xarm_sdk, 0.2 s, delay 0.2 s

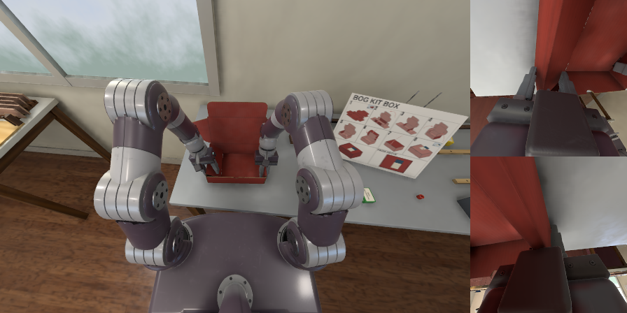R 356 -132 25, -37 0 -93, -2 -100 0, 13. L 358 108 60, -16 -25 -95, -1 -97 26, 48. Base. Head 0 57. Camera 9 1 714, 55 0 -84, 0 -100 0
right.set_servo_cartesian([356.5, -131.6, 25.4, 179.9, 21.8, -1.0])
right.set_gripper_position(113)
left.set_servo_cartesian([358.3, 108.4, 59.8, 164.8, 8.4, -3.2])
left.set_gripper_position(430)
base.move(0.0, 0.0, 0.0)
head.move(0.1, 57.0)

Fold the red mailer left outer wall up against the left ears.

right.set_servo_cartesian([353.1, -131.7, 17.0, 179.9, 24.5, -0.7])
right.set_gripper_position(62)
left.set_servo_cartesian([355.4, 114.4, 37.3, 174.8, 17.6, -2.7])
left.set_gripper_position(268)
base.move(0.0, -0.1, 0.0)
